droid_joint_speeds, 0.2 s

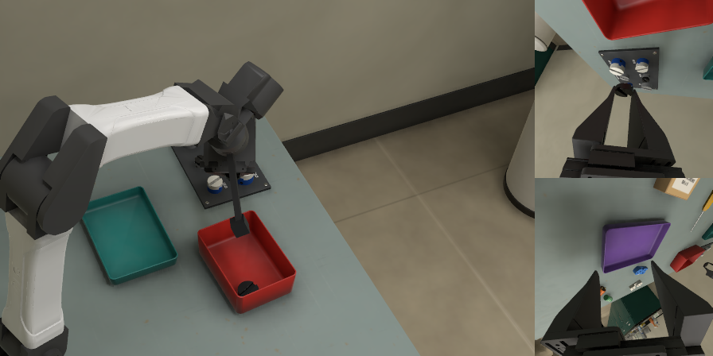R joints 43 -18 133 31 77 30, 231 -64 91, 26 53 -81, -35 83 44, 75. L joints -21 12 101 35 112 38, 442 488 99, 33 53 -78, -90 44 -7, 24. Camera 38 -350 1120, 33 59 -74, 90 -42 6

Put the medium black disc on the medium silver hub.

[0.00, 0.00, 0.00, 0.00, 0.00, 0.00, 0.00, -0.21, 0.14, 0.00, -0.42, -0.38, -0.87, 0.74]
